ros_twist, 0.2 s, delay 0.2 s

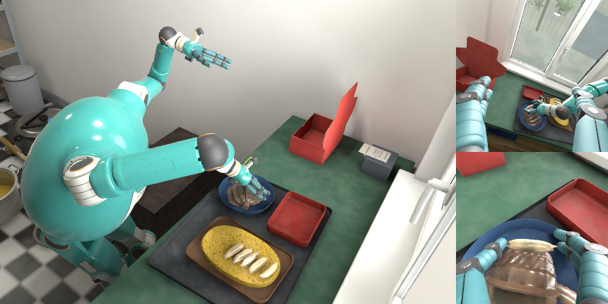R 552 80 50, 67 23 -71, 40 -91 9, 79, tips 0 -50 146, 12 43 147, -12 49 147. L 363 322 410, 85 -49 -18, -42 -84 34, 126, tips 0 75 145, 12 -74 147, -12 -74 147. Base. Camera 439 -921 986, -1 79 -62, 100 6 6

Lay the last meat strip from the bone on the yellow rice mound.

right_twist: {linear: {x: -0.035, y: -0.092, z: 0.095}, angular: {x: -0.01, y: 0.04, z: -0.37}}
right_gripper: {position: 0.064}
right_thumb: {thumb_x: 0.000, thumb_y: 0.000, thumb_z: 0.000}
right_index: {index_x: 0.000, index_y: 0.000, index_z: 0.000}
right_middle: {middle_x: 0.000, middle_y: 0.000, middle_z: 0.000}
left_twist: {linear: {x: 0.000, y: 0.000, z: 0.000}, angular: {x: 0.00, y: 0.00, z: 0.00}}
left_gripper: {position: 0.126}
left_thumb: {thumb_x: 0.000, thumb_y: 0.000, thumb_z: 0.000}
left_index: {index_x: 0.000, index_y: 0.000, index_z: 0.000}
left_middle: {middle_x: 0.000, middle_y: 0.000, middle_z: 0.000}
cmd_vel: {linear: {x: 0.000, y: 0.000}, angular: {z: 0.00}}
